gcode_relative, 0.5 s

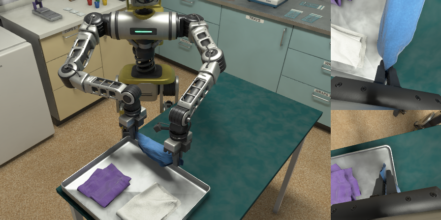R 458 -27 89, 0 0 -100, -77 63 0, 5. L 603 147 88, 10 -1 -100, -77 63 -8, 6. Base. Camera 1454 102 1003, -79 0 -62, -1 100 1

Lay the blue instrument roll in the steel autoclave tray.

T1 G91 G1 X12.4 Y-9.0 Z-18.1 A-0.5 B0.1 C0.5 S4.3
T2 G91 G1 X11.7 Y-7.4 Z-18.5 A-0.4 B-1.5 C0.5 S5.0
